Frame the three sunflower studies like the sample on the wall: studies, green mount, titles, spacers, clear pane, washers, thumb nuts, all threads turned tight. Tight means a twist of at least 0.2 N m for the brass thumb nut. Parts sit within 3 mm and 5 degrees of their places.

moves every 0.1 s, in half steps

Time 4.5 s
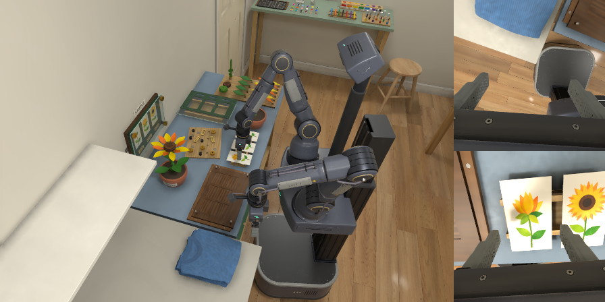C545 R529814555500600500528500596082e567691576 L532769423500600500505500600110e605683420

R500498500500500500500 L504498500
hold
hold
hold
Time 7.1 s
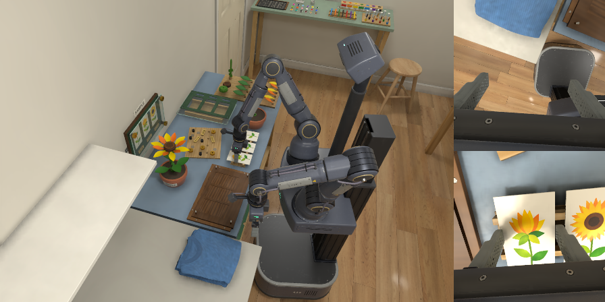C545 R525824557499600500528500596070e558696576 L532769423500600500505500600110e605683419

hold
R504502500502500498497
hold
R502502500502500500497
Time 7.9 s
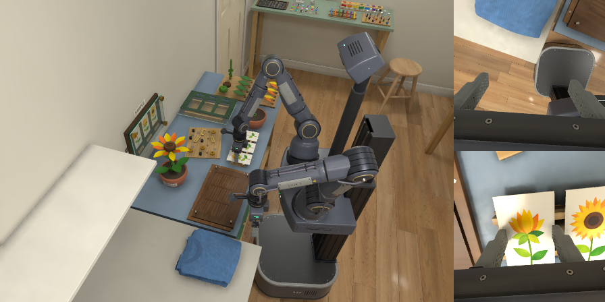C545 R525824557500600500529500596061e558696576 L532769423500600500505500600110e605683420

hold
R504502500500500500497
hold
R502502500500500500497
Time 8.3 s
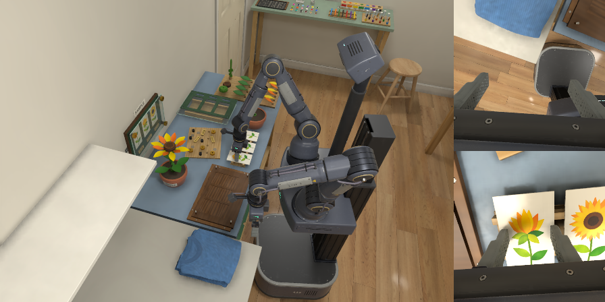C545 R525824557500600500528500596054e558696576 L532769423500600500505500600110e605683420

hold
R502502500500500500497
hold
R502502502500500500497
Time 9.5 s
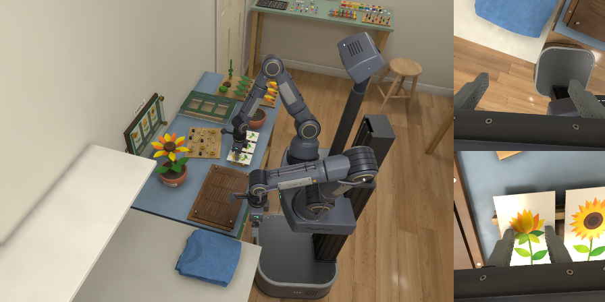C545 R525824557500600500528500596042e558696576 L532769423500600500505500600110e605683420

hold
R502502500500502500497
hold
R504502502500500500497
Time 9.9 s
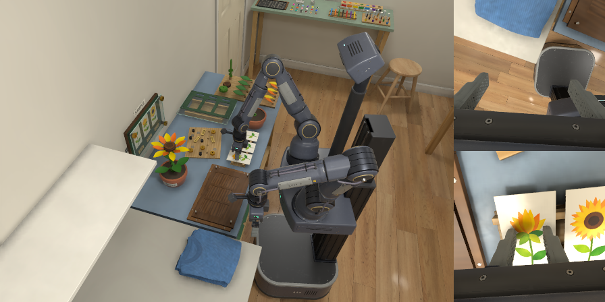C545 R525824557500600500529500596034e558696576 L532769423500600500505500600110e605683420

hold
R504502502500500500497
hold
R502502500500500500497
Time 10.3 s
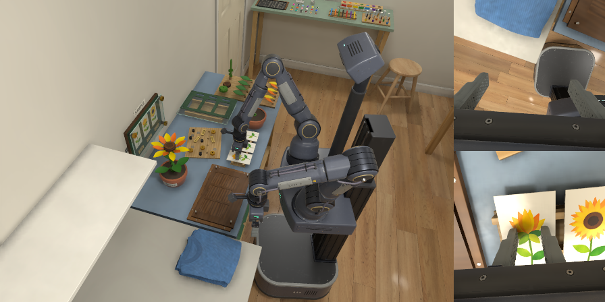C545 R525824557500600500528500596029e558696576 L532769423500600500505500600110e605683420

hold
R502502500500500500497
hold
R502502500500500500497
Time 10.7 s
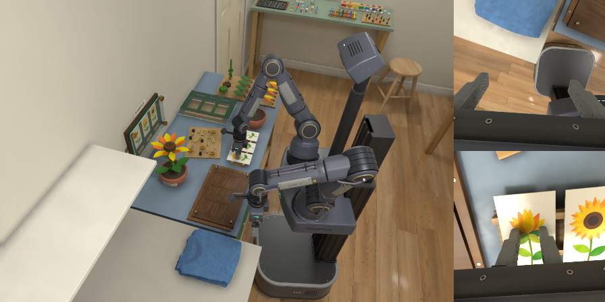C545 R525824557500600500528500596024e558696576 L532769423500600500505500600110e605683420

hold
R502502500500500500497
hold
R502502500500500500497
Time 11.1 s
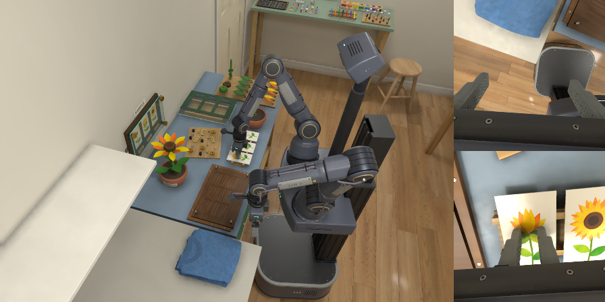C545 R525824557500600500528500596019e558696576 L532769423500600500505500600110e605683420

hold
R502502502500500500497
hold
R502502502500500500540
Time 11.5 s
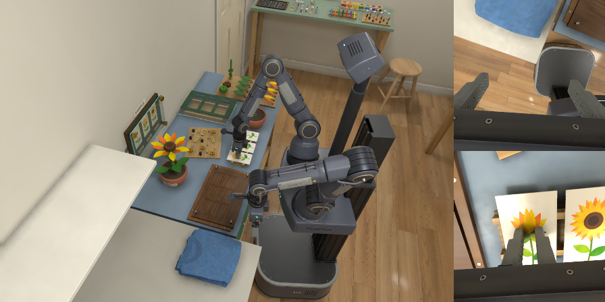C545 R525824557500600500528500596016e558696576 L532769423500600500505500600110e605683420

R502502500500500500540
R502502500500500500540
R502502502500500500540
R504502502500500500540
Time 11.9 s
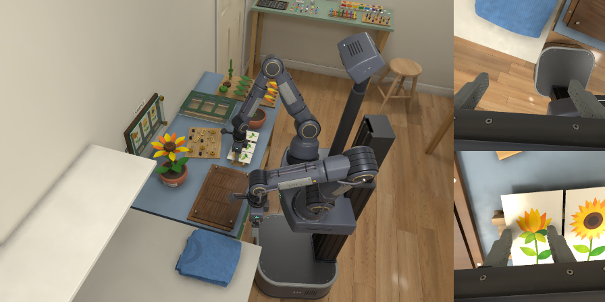C545 R525824557500600500528500596048e558696576 L532769423500600500505500600110e605683419

R504502500500500500537
hold
R502502502
R502494502
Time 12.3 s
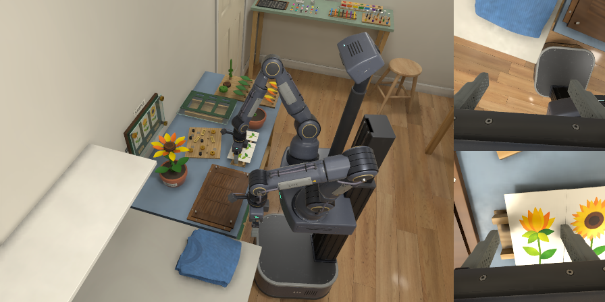C545 R525824557500600501528499596084e558696575 L532769423500600500505500600110e605683420

R502474502
R502456500
R502450500
R502460498500500502497
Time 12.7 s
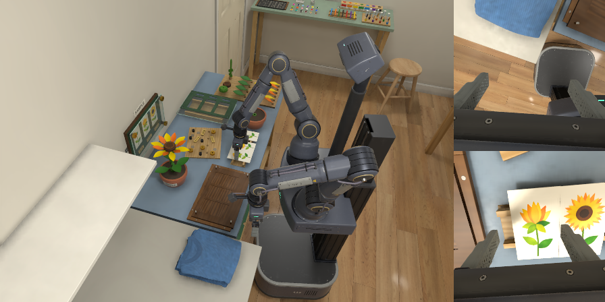C545 R525815557500600500528500596085e564693577 L532769423500600500505500600110e606683419

R500478500
hold
hold
hold
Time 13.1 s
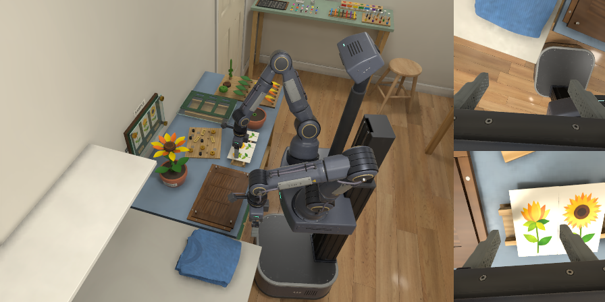C545 R525814557500600500528500596082e566691577 L532769423500600500505500600110e605683420

hold
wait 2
R505516511500502500500
R506532519
R505536521500502500500
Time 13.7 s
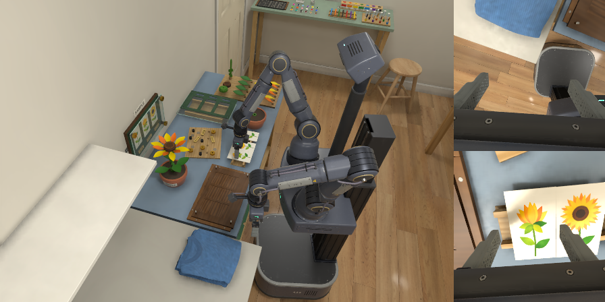C545 R526817559500600500529500596082e564693577 L532769423500600500505500600110e605683419

R506532515500502500500
R505528509e479516507
R503524504
hold
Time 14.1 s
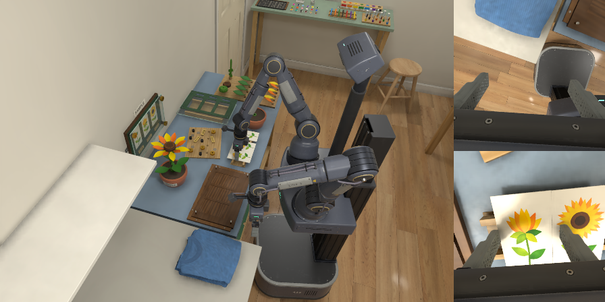C545 R526823561500600500530500595082e560696579 L532769423500600500505500600110e606683419

R502504500
R502504500500500500497
hold
R502504500500500500497
hold
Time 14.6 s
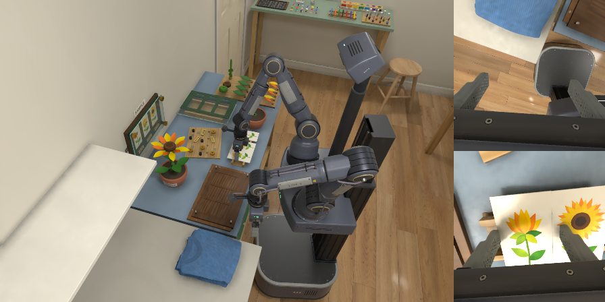C545 R526824561500600500530500595080e560696579 L532769423500600500505500600110e605683419

R502504500500500500497
hold
R502504500500500500497
R502504500500500500497
R502504500500500500497
R502504500500500500497
R502504500500500500497
R502504500500500500497
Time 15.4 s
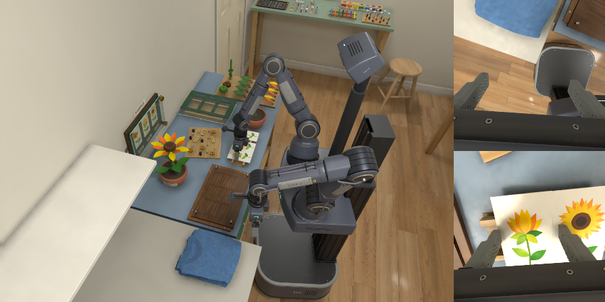C545 R526824561500600500530500595077e560696579 L532769423500600500505500600110e605683420

R502504500500500500497
hold
R502504500500500500497
hold
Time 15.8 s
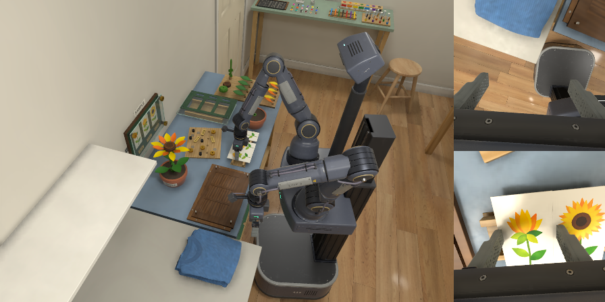C545 R526824561500600500530500595072e560696579 L532769423500600500505500600110e605683420

R502504500500500500497
hold
R502504500500500500497
hold
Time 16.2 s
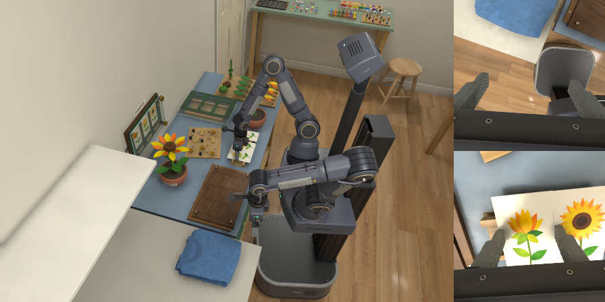C545 R526824561500600500530500595067e560696579 L532769423500600500505500600110e605683419

R502504502500500500497
hold
R502504502500500500497
hold
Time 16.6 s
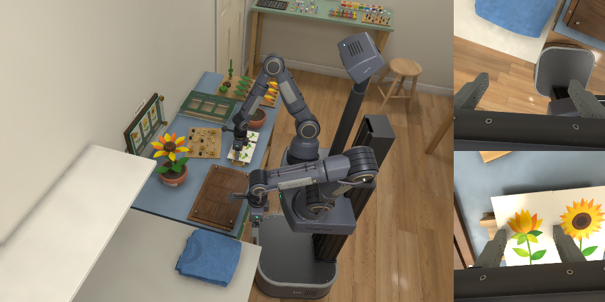C545 R526824561500600500530500595063e560696579 L532769423500600500505500600110e605683419

R502504500500500500497
hold
R502504500500500500497
hold
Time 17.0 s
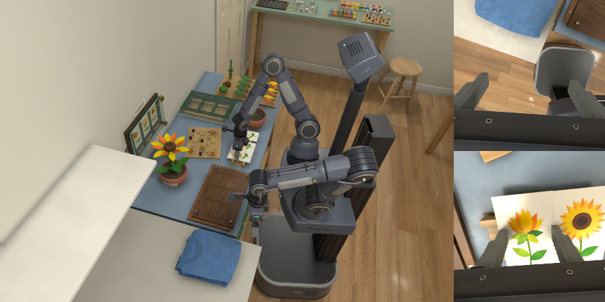C545 R526824561500600500530500595059e560696579 L532769423500600500505500600110e605683420

R504504500500500500497
hold
R504504500500500500497
hold
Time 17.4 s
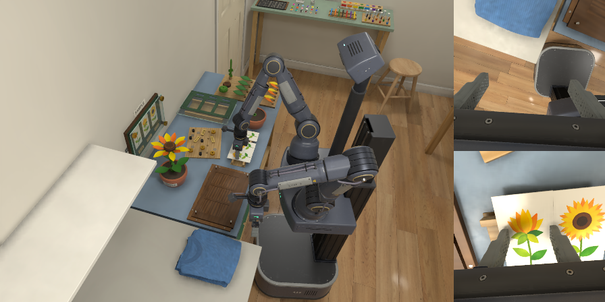C545 R526824561500600500530500595055e560696578 L532769423500600500505500600110e605683420

R502504502500500500497
hold
R502504502500500500497
hold
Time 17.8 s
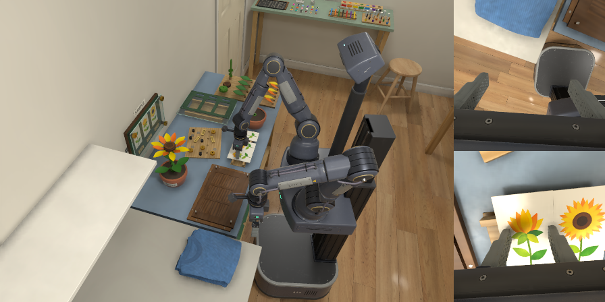C545 R526824561500600500530500595050e560696579 L532769423500600500505500600110e605683420

R502504500500500500497
hold
R502504500500500500497
hold
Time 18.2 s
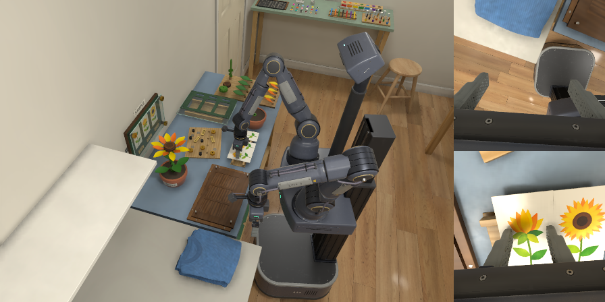C545 R526824561500600500530500595046e560696579 L532769423500600500505500600110e605683420

R502504500500500500497
hold
R502504502500500500497
hold
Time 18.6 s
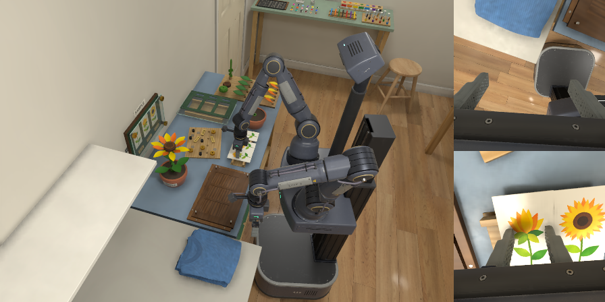C545 R526824561500600500530500595041e560696579 L532769423500600500505500600110e605683420

R502504502500500500497
hold
R502504500500500500497
hold
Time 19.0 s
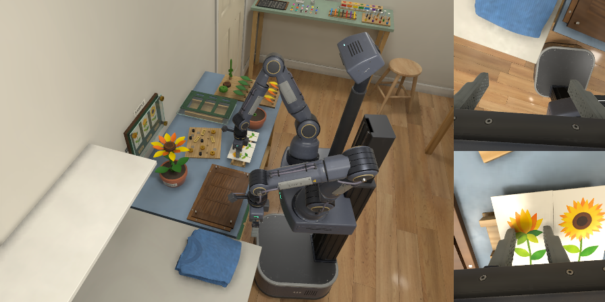C545 R526824561500600500530500595037e560696579 L532769423500600500505500600110e605683420

R502504500500500500497
hold
R502504500500500500497
hold
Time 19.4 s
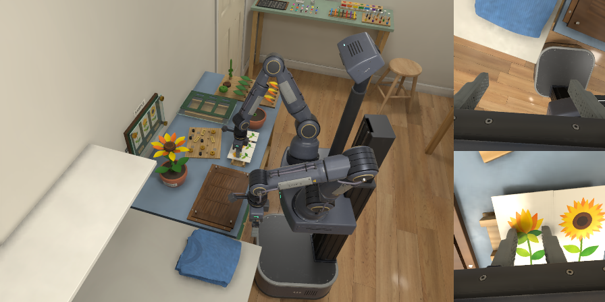C545 R526824561500600500530500595033e560696579 L532769423500600500505500600110e605683420

R502504500500500500497
hold
R502504500500500500497
R502504500500500500540
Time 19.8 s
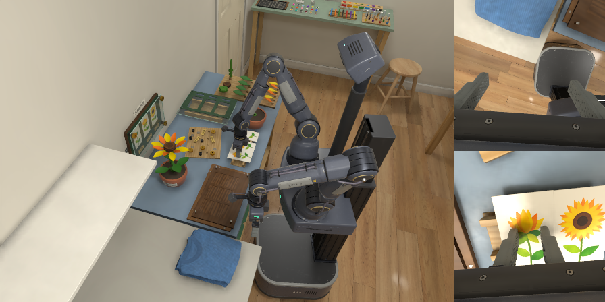C545 R526824561500600500530500595029e560696579 L532769423500600500505500600110e605683420

R502504500500500500540
R502504500500500500540
R502504500500500500540
R502504498500500500535
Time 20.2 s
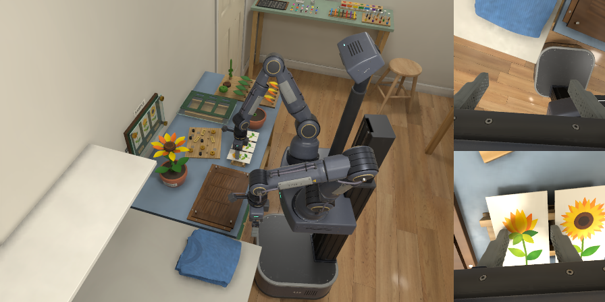C545 R526824561500600500530500595064e560696579 L532769423500600500505500600110e605683420

hold
hold
hold
hold
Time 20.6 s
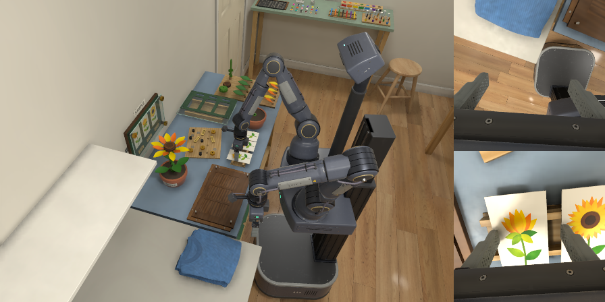C545 R526824561500600500530500595084e560696578 L532769423500600500505500600110e605683419

R502488502
R502466502
R502452500
R502452498500500500497
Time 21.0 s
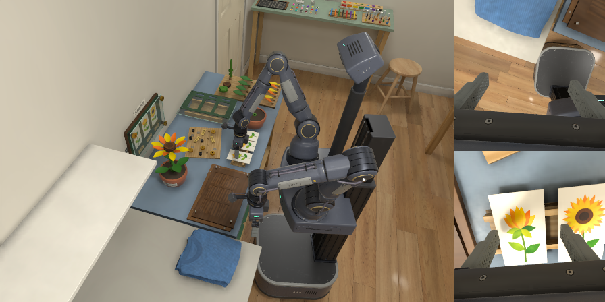C545 R526818561500600500530500595084e565693579 L532769423500600500505500600110e606683419

R502468498
hold
hold
hold
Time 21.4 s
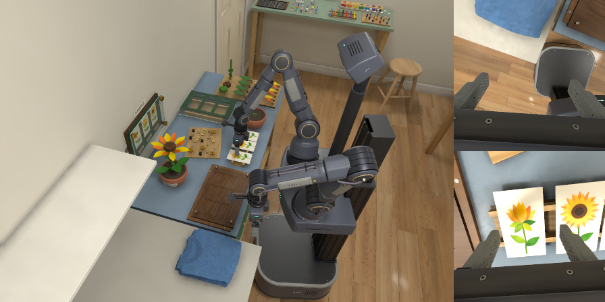C545 R526814561500600500530500595081e568692579 L532769423500600500505500600110e605683420

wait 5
R502498502
hold
hold
hold
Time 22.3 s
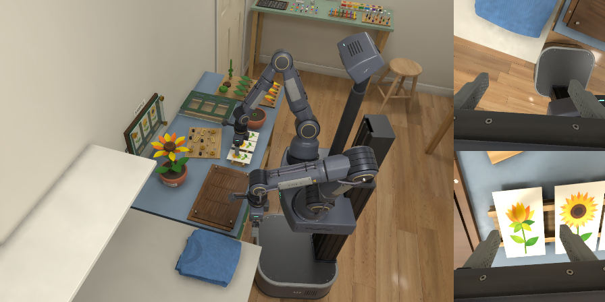C545 R526814561500600500530500595081e568692580 L532769423500600500505500600110e605683419

R501516494
R497532490
R497540490
R499534494
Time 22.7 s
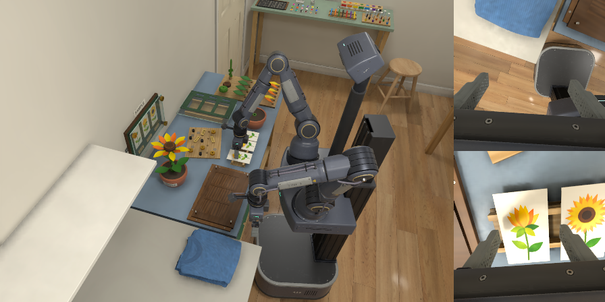C545 R526818560500600500530500595081e563694578 L532769423500600500505500600110e605683419

R500528496
R500520498
R502512500
hold
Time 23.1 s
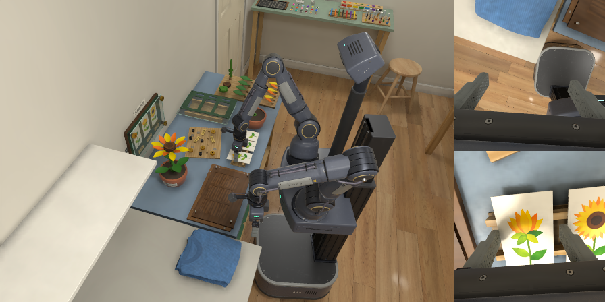C545 R525824559500600500530500595081e559696577 L532769423500600500505500600110e606683419

R502504500500500500497
hold
R502504502502500500497
R502504502502500500497
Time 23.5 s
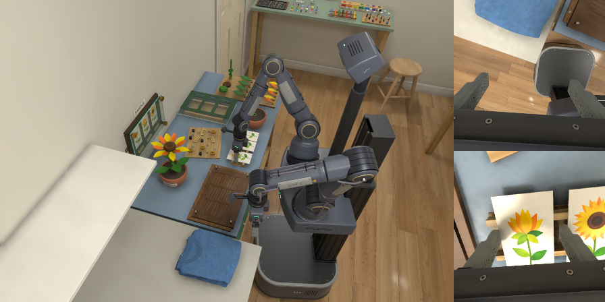C545 R525824559499600499530501595078e559696578 L532769423500600500505500600110e605683419

R504504502502500498497
hold
R504504502502500498497
hold
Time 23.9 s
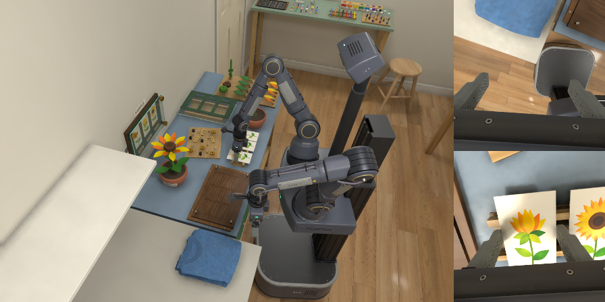C545 R525824559500600499530501595074e559697578 L532769423500600500505500600110e605683419

R503504504502500500497
hold
R504504502504500499497
hold
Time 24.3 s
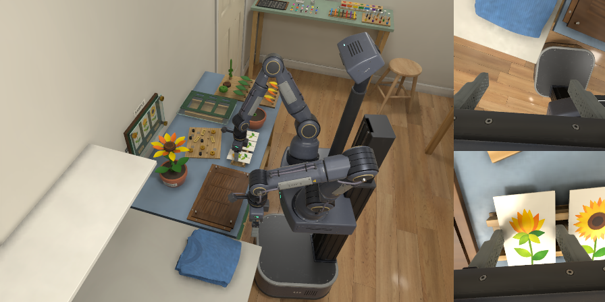C545 R525824559499600499530501595071e559696578 L532769423500600500505500600110e605683419

R504504502502500498497
hold
R504504502502500500497
R504504502502500500497
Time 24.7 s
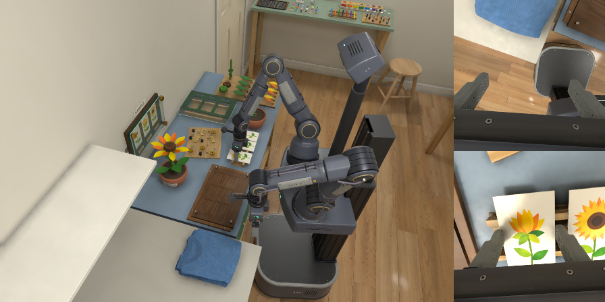C545 R525824559499600499530501595070e559696578 L532769423500600500505500600110e605683420

R504504502502500498497
R504504502502500498497
R504504500502500500497
R504504500502500500497
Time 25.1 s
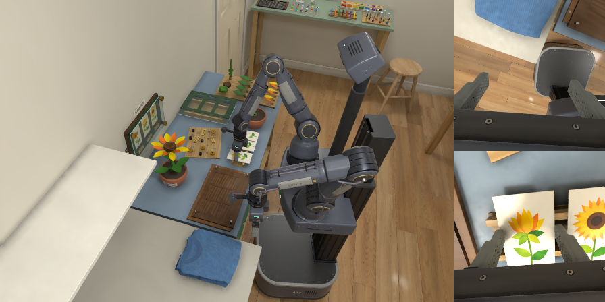C545 R525824559499600499530501595069e559696578 L532769423500600500505500600110e605683420

R502504500502500498497
R502504500502500498497
R502504500500500500497
R502504500500500500497
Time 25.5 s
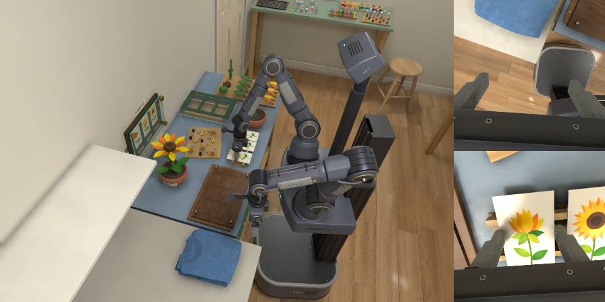C545 R525824559500600499530501595069e559696578 L532769423500600500505500600110e605683420

R502504500502500500497
R502504500502500498497
R502504500502500498497
R502504500500500500497
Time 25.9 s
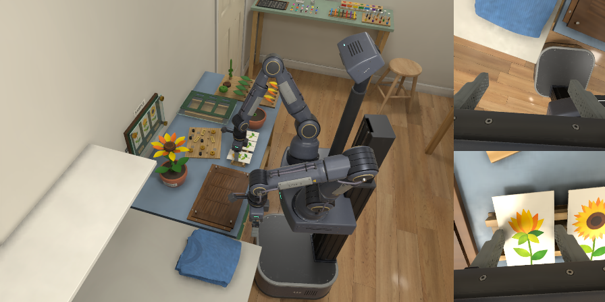C545 R525824559500600500530500595069e559696578 L532769423500600500505500600110e605683420

R502504500500500500497
R502504500500500500497
hold
R502504500500500500497
